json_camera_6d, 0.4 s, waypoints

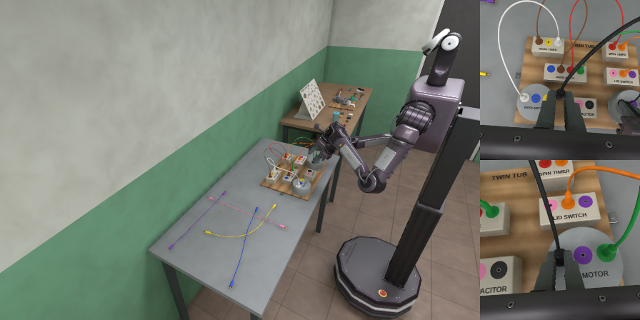R 509 0 1784, -49 50 72, 53 -49 70, 11. L 416 -52 1540, -47 53 71, 52 -48 70, 11. Base. Camera 1095, -4 -83 -56
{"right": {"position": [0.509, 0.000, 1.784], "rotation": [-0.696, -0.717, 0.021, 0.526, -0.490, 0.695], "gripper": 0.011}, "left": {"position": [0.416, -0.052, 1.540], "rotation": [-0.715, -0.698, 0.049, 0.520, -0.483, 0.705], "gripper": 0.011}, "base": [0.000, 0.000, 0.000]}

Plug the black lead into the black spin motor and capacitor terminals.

{"right": {"position": [0.509, -0.003, 1.782], "rotation": [-0.696, -0.718, 0.021, 0.525, -0.489, 0.696], "gripper": 0.026}, "left": {"position": [0.417, -0.052, 1.540], "rotation": [-0.714, -0.698, 0.048, 0.520, -0.483, 0.704], "gripper": 0.000}, "base": [0.000, 0.000, 0.000]}
